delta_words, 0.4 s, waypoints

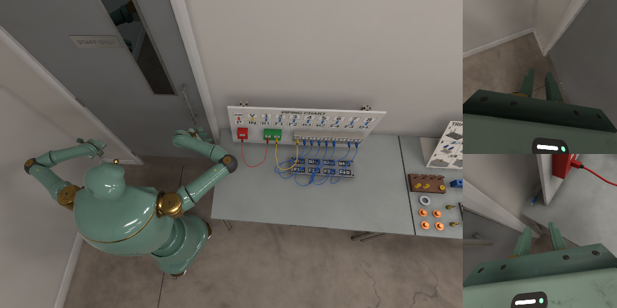R -247 1335 692, 53 75 39, 59 0 -81, 35. L -909 1373 656, -38 86 34, 65 -1 76, 23. Base. Camera 1520, -8 91 40, 100 8 0

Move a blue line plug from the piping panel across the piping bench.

R right 69 down 106 away 90 tipaway 3 cw 11 tipright 5 L right 0 B500500500
